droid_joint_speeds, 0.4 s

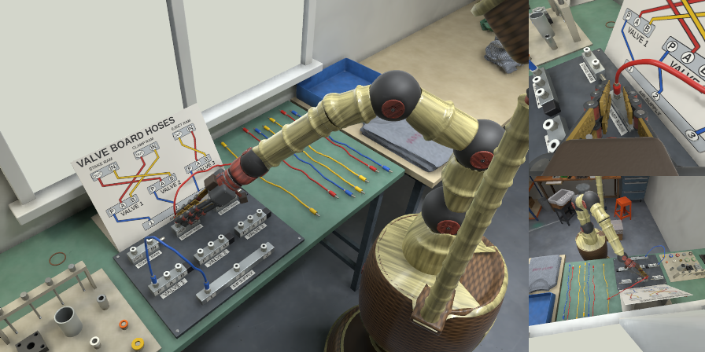R joints -18 -3 57 81 102 21 -120, 684 311 85, 57 55 -61, 70 -71 1, 22. Torso joints 71. Base. Camera 23 892 1049, 39 -61 -69, -84 -54 -1

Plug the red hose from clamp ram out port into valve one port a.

[0.07, 0.04, -0.78, 0.66, -1.02, -0.10, 0.67, 0.83, 0.000, 0.000, 0.000, 0.000]
